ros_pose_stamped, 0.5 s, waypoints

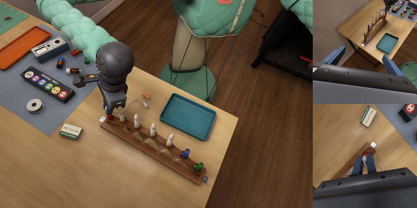R 616 -599 141, 8 -25 -97, -95 -31 0, 13. L 803 -61 335, 8 -78 -62, -95 13 -28, 110. Camera 916 -524 680, -48 14 -87, 17 98 7
right_pose: {position: {x: 0.6156, y: -0.5986, z: 0.1412}, orientation: {x: 0.803, y: -0.582, z: 0.108, w: 0.076}}
right_gripper: {position: 0.0130}
left_pose: {position: {x: 0.8035, y: -0.0613, z: 0.3348}, orientation: {x: 0.548, y: -0.716, z: 0.369, w: 0.227}}
left_gripper: {position: 0.1100}

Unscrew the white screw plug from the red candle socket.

right_pose: {position: {x: 0.6152, y: -0.5993, z: 0.1414}, orientation: {x: 0.980, y: -0.148, z: 0.129, w: 0.021}}
right_gripper: {position: 0.0090}
left_pose: {position: {x: 0.8032, y: -0.0614, z: 0.3351}, orientation: {x: 0.548, y: -0.716, z: 0.370, w: 0.226}}
